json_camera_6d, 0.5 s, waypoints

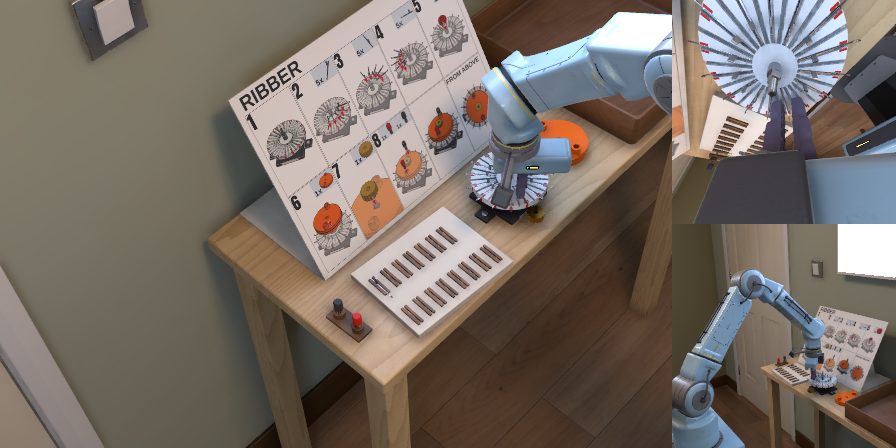R 253 -50 1410, 8 64 77, 99 0 -11, 8. Camera 1887, -8 -64 -77
{"arm": {"position": [0.253, -0.050, 1.410], "rotation": [0.066, -0.770, 0.634, 0.994, -0.002, -0.106], "gripper": 0.008}}

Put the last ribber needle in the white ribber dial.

{"arm": {"position": [0.248, -0.053, 1.401], "rotation": [0.053, -0.770, 0.636, 0.995, -0.012, -0.097], "gripper": 0.012}}
